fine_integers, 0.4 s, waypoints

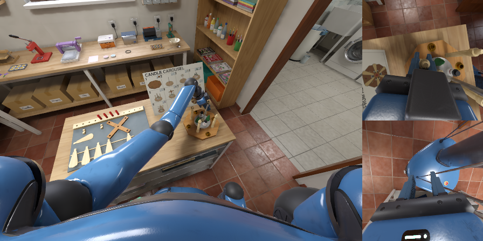R 83 -216 697, -34 1 -94, -58 79 22, 40. L 653 -165 884, 0 -57 -82, -100 -1 0, 19. Base. Camera 103 2 1498, 58 2 -82, 3 -100 0
8330,-21599,69667,9182,-26568,-1715,3995,65281,-16508,88437,18838,-18726,5863,1859,0,0,0

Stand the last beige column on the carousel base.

8330,-21598,69667,9182,-26567,-1716,3995,65309,-16424,87149,18838,-18728,5876,0,-11,8,2
